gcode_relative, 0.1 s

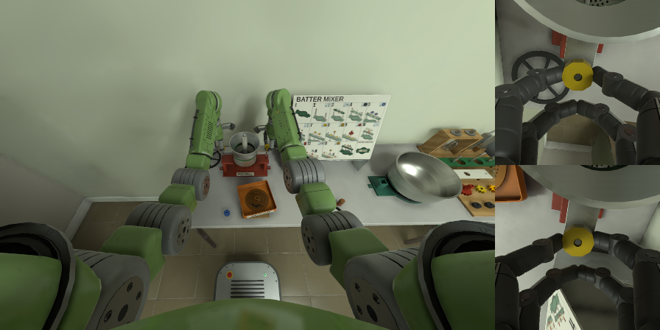R 657 -120 189, 0 -1 -100, 97 23 0, 22, tips 17 -18 145, 18 20 146, -18 5 140, -18 -4 141. L 648 141 191, 0 0 -100, -99 -16 0, 22, tips 19 19 145, 18 -19 146, -18 -5 141, -18 5 140. Base. Head 0 55. Camera 109 0 808, 57 0 -82, 0 -100 0

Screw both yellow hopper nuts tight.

T1 G91 G1 X-0.6 Y-0.1 Z0.0 A0.2 B0.0 C-1.9 S7.1
T2 G91 G1 X0.6 Y0.1 Z0.0 A0.0 B0.1 C-2.0 S7.1
